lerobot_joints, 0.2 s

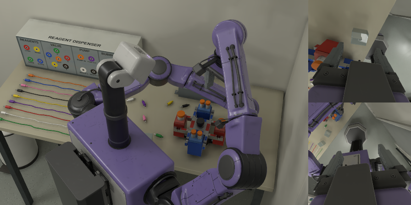R joints 165 30 66 87 32 -148 115, 334 -132 560, 0 0 -100, 0 -100 0, 94. L joints 104 -7 66 63 -39 -89 44, 514 -97 131, 0 1 -100, -72 -69 0, 82. Torso joints 749. Base. Camera -333 -680 1414, 42 55 -72, 78 -63 -2
{"right_j1.pos": 164.7, "right_j2.pos": 30.1, "right_j3.pos": 66.1, "right_j4.pos": 86.5, "right_j5.pos": 31.7, "right_j6.pos": -147.9, "right_j7.pos": 115.4, "right_grip.pos": 100, "left_j1.pos": 103.7, "left_j2.pos": -7.2, "left_j3.pos": 65.9, "left_j4.pos": 63.4, "left_j5.pos": -39.4, "left_j6.pos": -88.6, "left_j7.pos": 44.0, "left_grip.pos": 87, "t1.pos": 748.8, "forward.pos": 0.0, "left.pos": 0.0, "turn_left.pos": 0.0}

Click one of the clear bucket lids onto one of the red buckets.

{"right_j1.pos": 164.7, "right_j2.pos": 30.3, "right_j3.pos": 66.1, "right_j4.pos": 86.7, "right_j5.pos": 31.7, "right_j6.pos": -147.9, "right_j7.pos": 115.3, "right_grip.pos": 100, "left_j1.pos": 100.0, "left_j2.pos": -7.8, "left_j3.pos": 64.7, "left_j4.pos": 62.8, "left_j5.pos": -43.6, "left_j6.pos": -85.1, "left_j7.pos": 43.2, "left_grip.pos": 87, "t1.pos": 748.9, "forward.pos": 0.1, "left.pos": 0.0, "turn_left.pos": 0.0}
